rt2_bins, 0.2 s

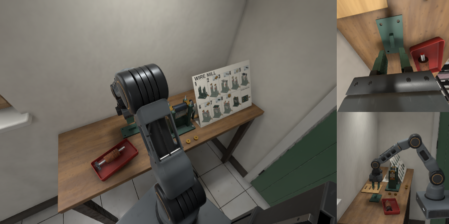R 505 -110 865, 0 0 -100, -96 28 0, 31. Base. Head -45 46. Camera -3 109 1443, 49 -49 -72, -71 -70 0

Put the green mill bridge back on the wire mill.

0 129 128 124 128 130 123 171 128 128 128 128 128
